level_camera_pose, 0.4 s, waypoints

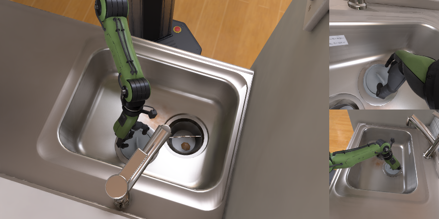R -38 1066 322, 37 92 -11, -80 25 -54, 38, tips 18 11 115, 16 86 118, 6 43 87, -10 41 65. Camera 1134, 5 92 38, 100 -6 0
R490767330537592489420525446038t500500500i500500500m500500500r500500500

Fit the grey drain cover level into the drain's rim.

R490767330537592489420525446096t498477509i508518507m501561539
